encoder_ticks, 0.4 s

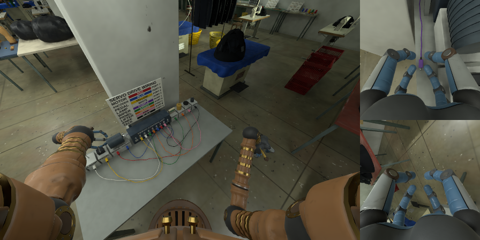R joints 56 0 -36 116 -36 -95 -81, 504 -568 189, 5 -64 -77, 65 61 -46, 39, tips 0 -29 179, 29 0 179, 0 29 179, -29 0 179. L joints 28 62 107 41 -51 -89 -4, 653 635 64, 40 -54 -74, -26 -84 47, 39, tips 0 29 179, 29 0 178, 0 -29 179, -29 0 179. Torso joints 533. Base. Head 0 50. Camera 114 1 973, 64 0 -77, 0 -100 0
2687,2048,1638,3370,1644,962,1128,39,0,-29,179,29,0,179,0,29,179,-29,0,179,2364,2758,3260,2517,1471,1036,2008,39,0,29,179,29,0,178,0,-29,179,-29,0,179,533,0,0,2048,2048,2616

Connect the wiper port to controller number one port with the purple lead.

2687,2048,1638,3370,1644,962,1128,38,0,-29,178,29,0,179,0,29,179,-29,0,179,2392,2730,3252,2443,1479,1078,2029,39,0,30,179,29,0,178,0,-29,179,-29,0,179,533,0,0,2048,2048,2615
